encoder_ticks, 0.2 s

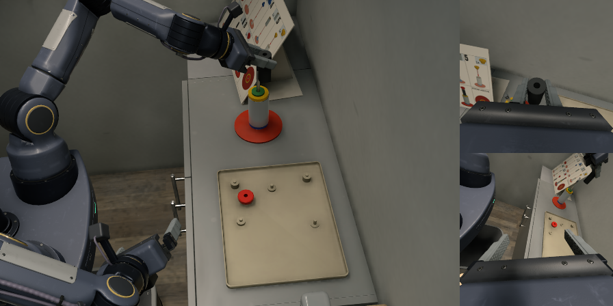R joints 28 -1 4 118 38 73 28, 347 -192 271, 16 81 -57, 89 13 43, 110. L joints 43 47 81 97 67 -66 70, 638 247 305, 82 17 -55, 20 -98 0, 31. Torso joints 504. Base. Camera 478 -696 1074, 4 65 -76, 99 -11 -4
2368,2042,2094,3391,2475,2875,2372,110,2536,2584,2964,3157,2807,1297,2842,31,504,0,0,2048

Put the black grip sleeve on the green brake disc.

2368,2041,2094,3391,2475,2875,2372,110,2571,2578,2973,3158,2816,1321,2823,17,504,0,0,2048
